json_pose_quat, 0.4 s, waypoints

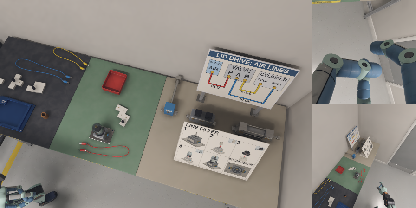R 372 -110 348, 74 -20 -64, -1 -96 29, 20, tips 0 17 122, 16 9 147, -16 9 147. Base. Camera 817 -386 1408, 18 34 -92, 88 -47 0
{"arm": {"position": [0.372, -0.110, 0.348], "rotation": [0.136, 0.905, 0.053, 0.400], "gripper": 0.020, "thumb": [0.000, 0.017, 0.122], "index": [0.016, 0.009, 0.147], "middle": [-0.016, 0.009, 0.147]}, "base": [0.000, 0.000, 0.000]}

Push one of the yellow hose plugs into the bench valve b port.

{"arm": {"position": [0.372, -0.110, 0.342], "gripper": 0.026, "thumb": [0.000, 0.028, 0.103]}}
